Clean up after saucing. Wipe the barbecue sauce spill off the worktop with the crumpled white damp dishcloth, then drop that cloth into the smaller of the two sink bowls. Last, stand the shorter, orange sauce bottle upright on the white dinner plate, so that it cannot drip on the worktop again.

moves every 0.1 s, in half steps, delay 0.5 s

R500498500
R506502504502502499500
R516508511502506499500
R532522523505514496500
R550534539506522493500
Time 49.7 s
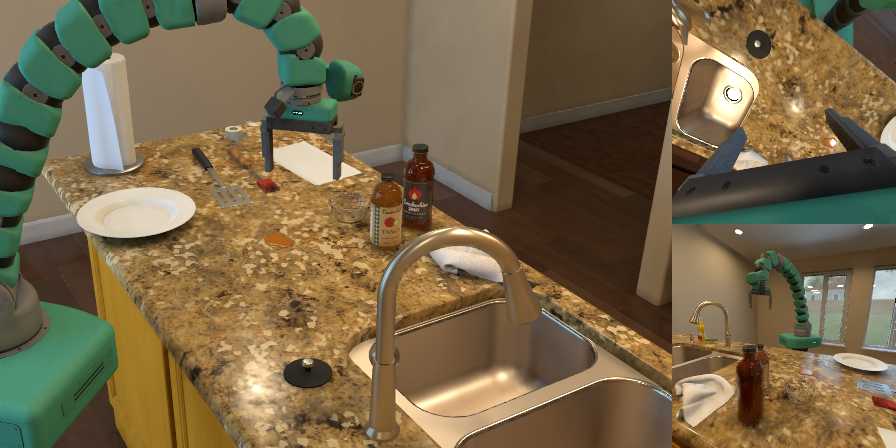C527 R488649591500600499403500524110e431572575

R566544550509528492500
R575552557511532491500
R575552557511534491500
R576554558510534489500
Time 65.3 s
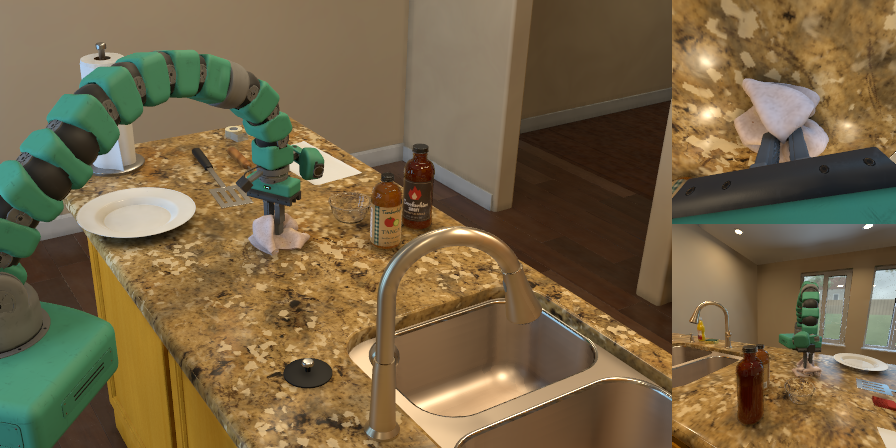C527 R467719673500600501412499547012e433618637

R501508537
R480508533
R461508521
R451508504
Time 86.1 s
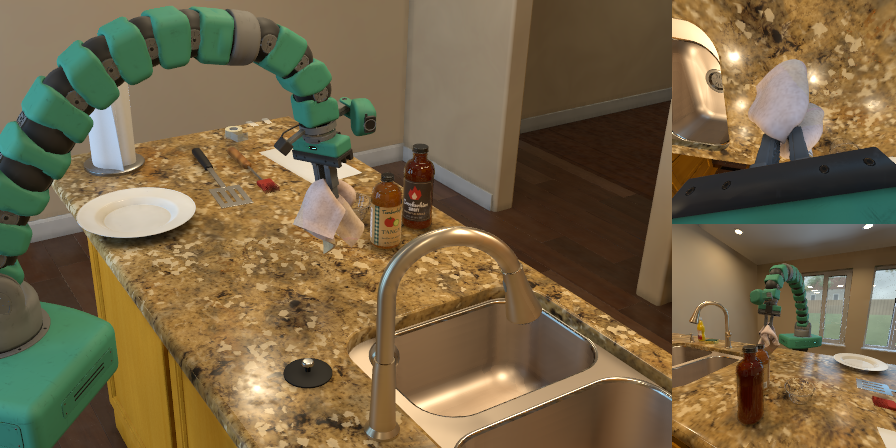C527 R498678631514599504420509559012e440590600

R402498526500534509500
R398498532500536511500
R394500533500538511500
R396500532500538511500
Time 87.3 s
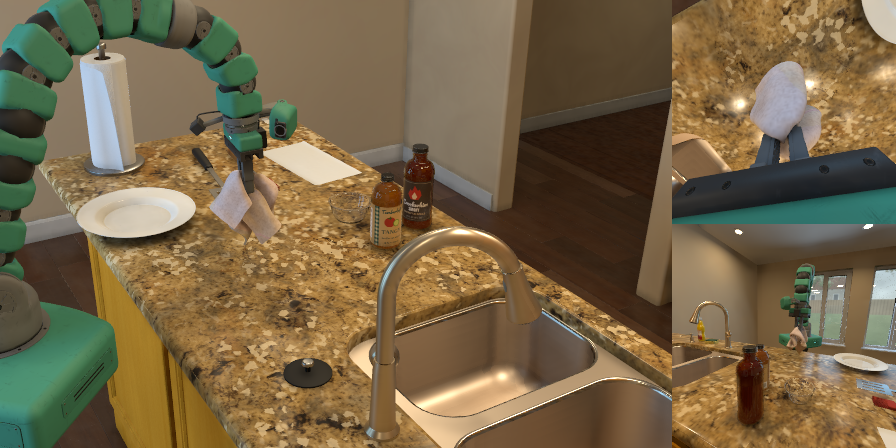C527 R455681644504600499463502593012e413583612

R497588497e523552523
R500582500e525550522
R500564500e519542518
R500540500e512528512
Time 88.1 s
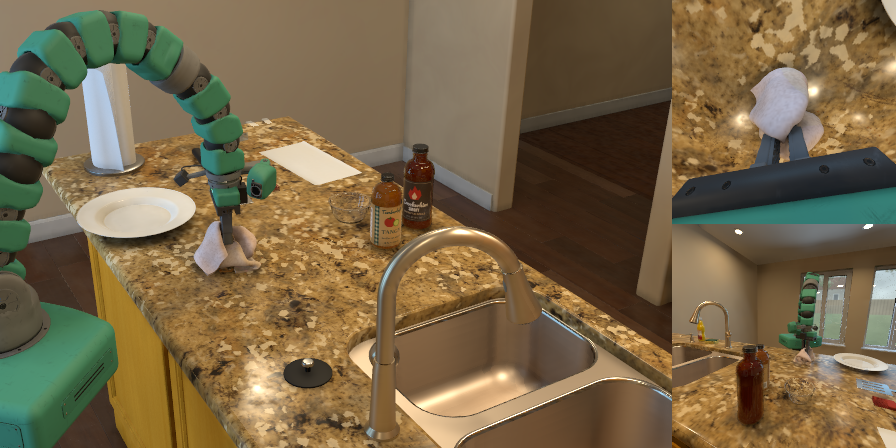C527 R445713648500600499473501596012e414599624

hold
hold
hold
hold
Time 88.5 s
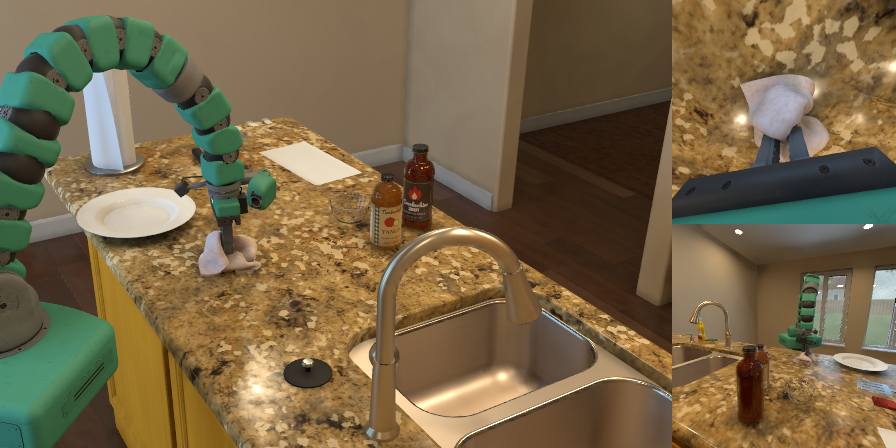C527 R445717647500600500472501596012e415603625

R496502495
R492508492
R495510489
R500508485
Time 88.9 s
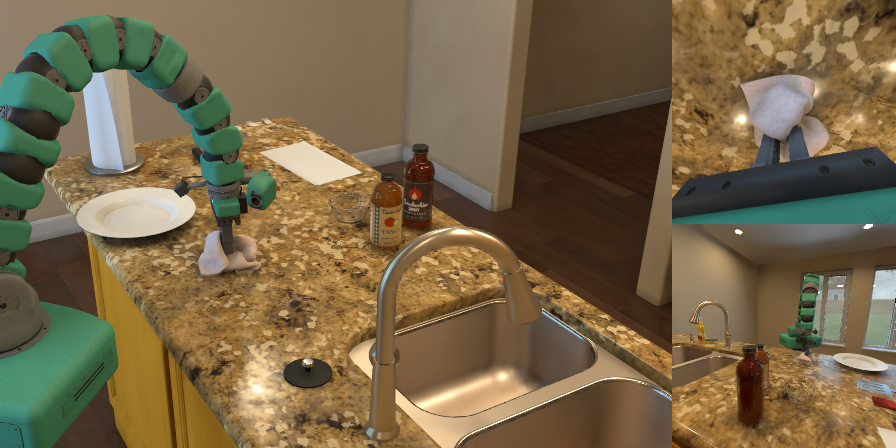C527 R445717647500600500472501596012e415603625

R509506485
R515504489
R522504499
R522504510
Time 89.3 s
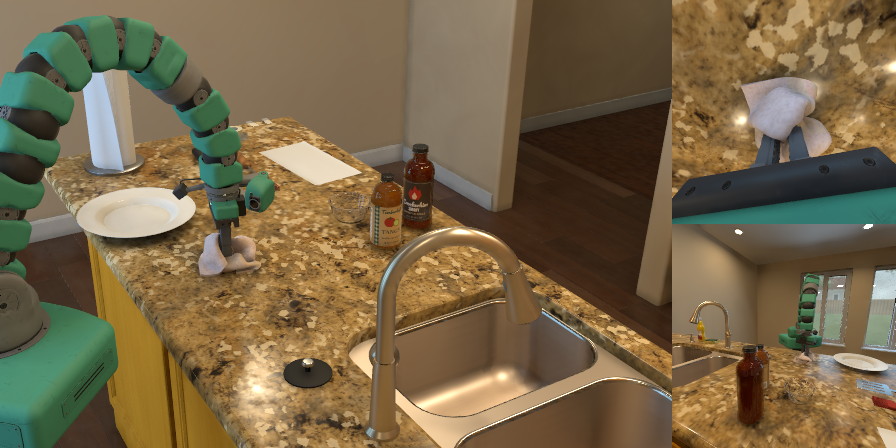C527 R444718647500600500472500596012e415603625

R515506520
R504506524
R489506525
R477506521
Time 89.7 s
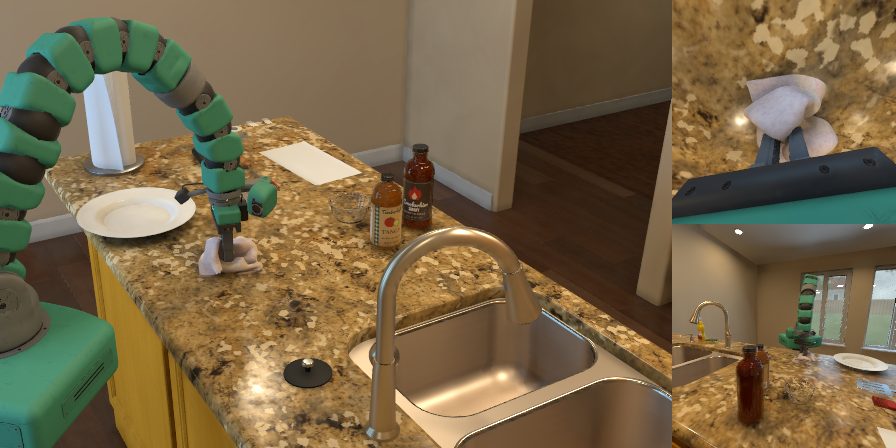C527 R446720644500600500473500596012e417604624

R466506508
R463506490
R472508471
R485508461
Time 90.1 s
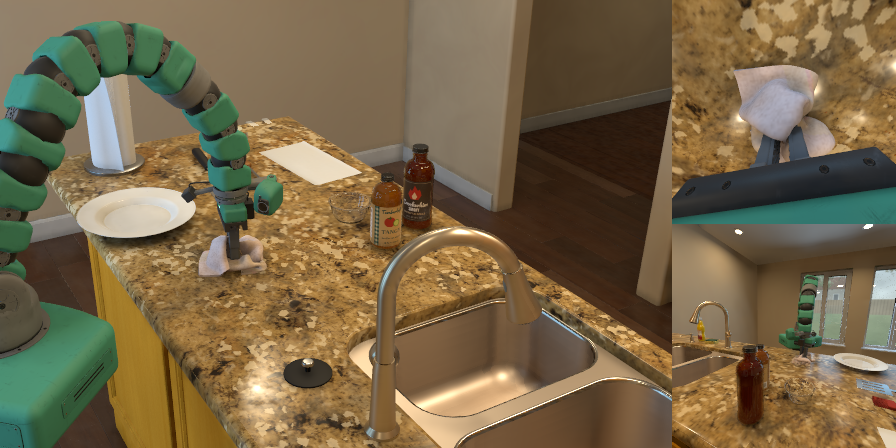C527 R448720648500600499473501596012e419606626

R508508459
R525508463
R541508480
R548508501
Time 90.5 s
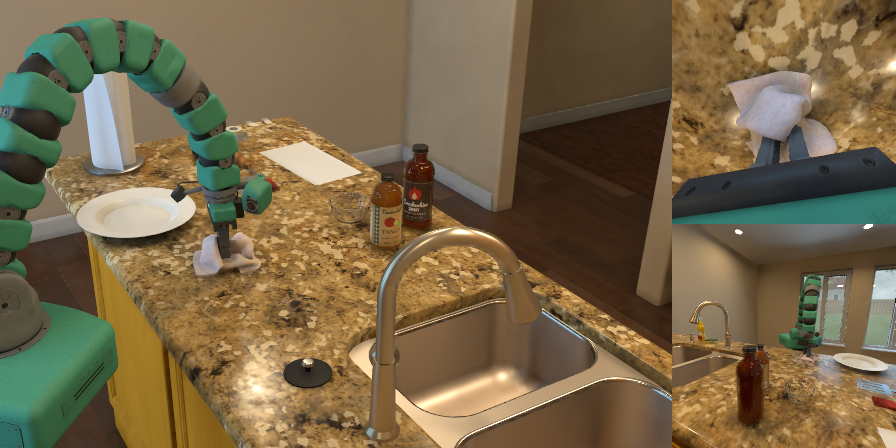C527 R442721649501600500473500596012e414605628

R542508525
R528508544
R498510551
R476508550
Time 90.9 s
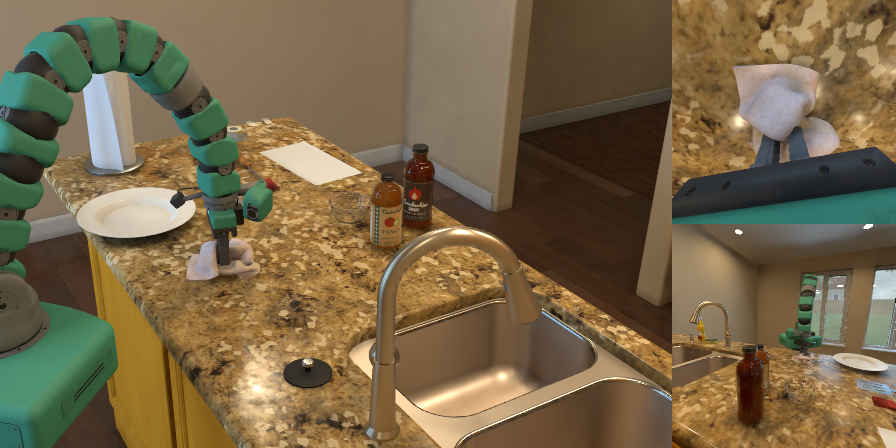C527 R444721642500600501473499596012e417604622

R454508533
R440508509
R444508477
R457508451
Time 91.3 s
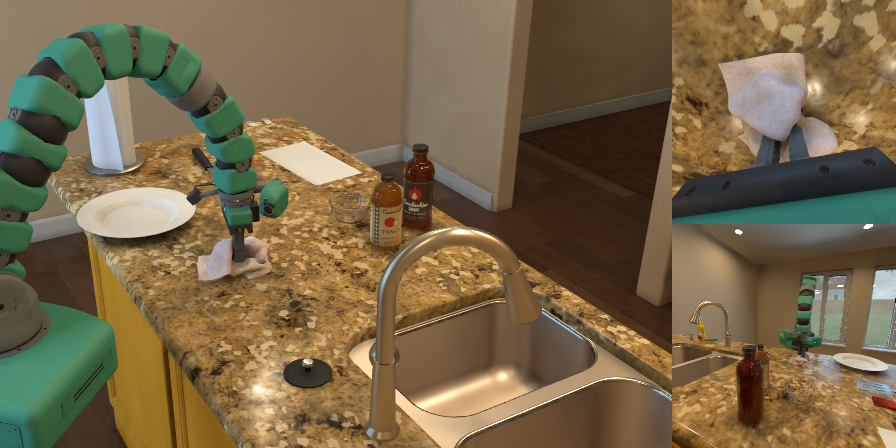C527 R451721647500600499473501596012e422607625

R487508436
R514508433
R546508449
R566508476
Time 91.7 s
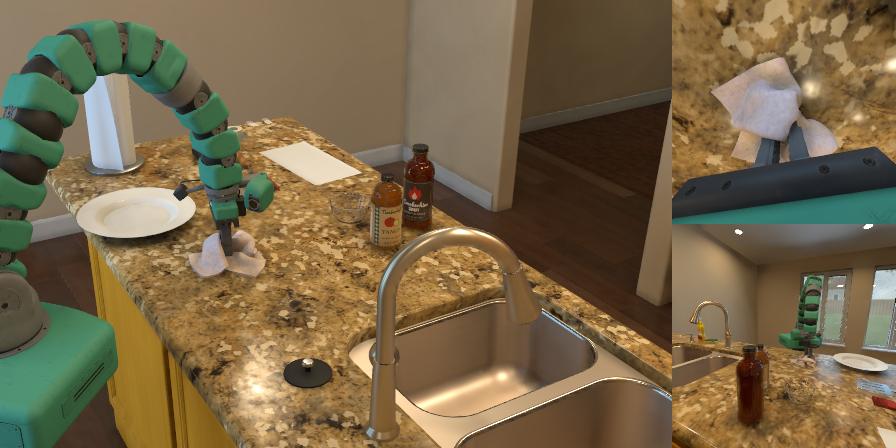C527 R442721652502600501473500596012e414606630

R571508513
R561510543
R531510570
R494510577
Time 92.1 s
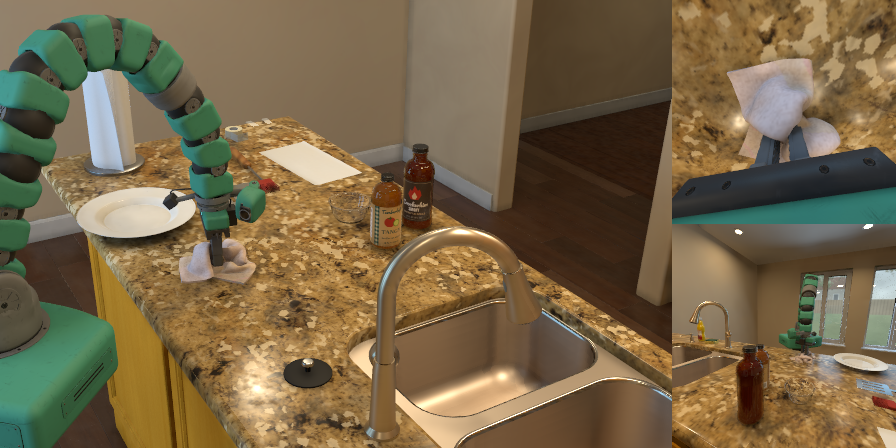C527 R441721640500600501473499596012e415604622

R457510567
R428510540
R416508498
R422510462
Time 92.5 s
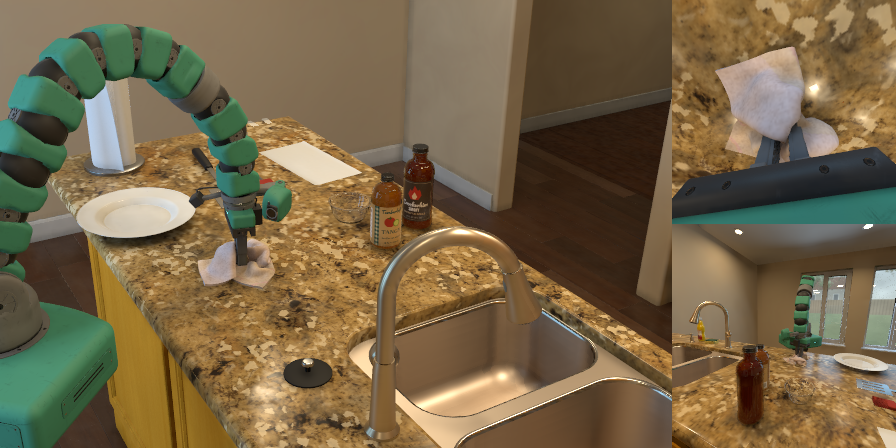C527 R453721644499600499473501596012e424607623

R448510427
R486508412
R530508415
R565510434
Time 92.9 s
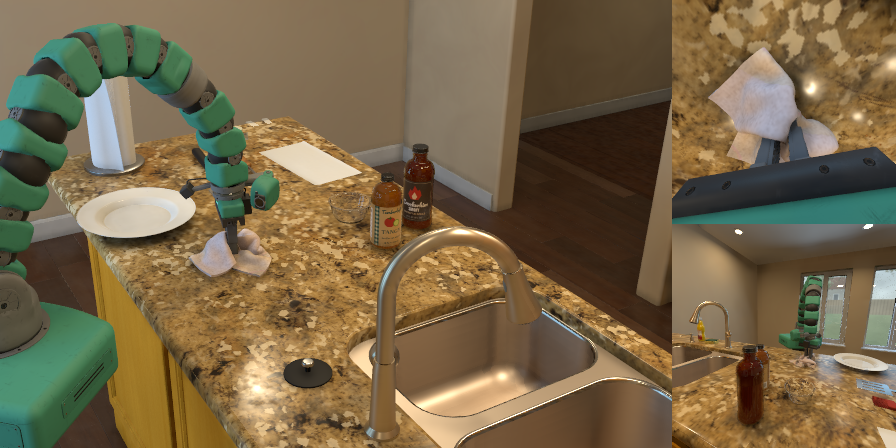C527 R444721655502600500473500596012e416608631

R557510462
R528508483
hold
hold
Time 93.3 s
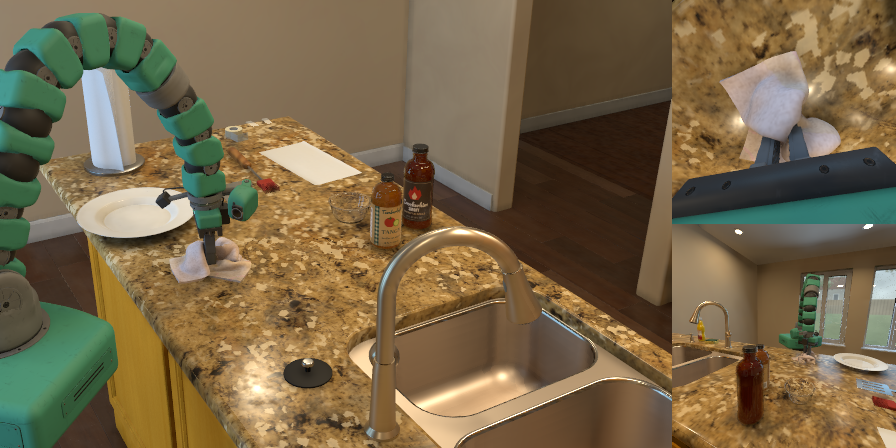C527 R437721642501600501473499596012e411603624

hold
hold
hold
hold
